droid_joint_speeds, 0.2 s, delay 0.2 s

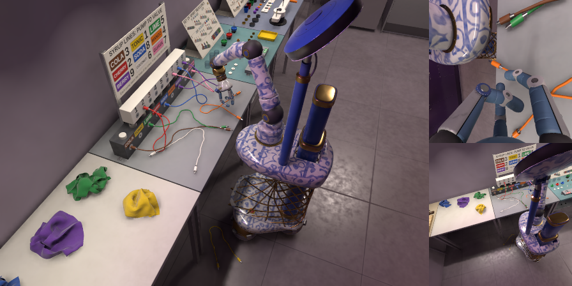R joints 28 25 3 108 1 79 6, 335 -123 939, -48 27 -84, 71 -45 -54, 26, tips 0 28 102, 15 8 146, -15 8 147. Torso joints 497. Base. Camera -143 1226 2169, 27 -62 -74, -92 -39 -1

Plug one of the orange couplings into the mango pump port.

[-0.01, 0.06, 0.01, 0.17, -0.06, -0.24, -0.08, 0.82, 0.000, 0.000, 0.000, 0.000, 0.000, 0.000, 0.000, 0.000, 0.000, 0.000, 0.000, 0.000, 0.00]
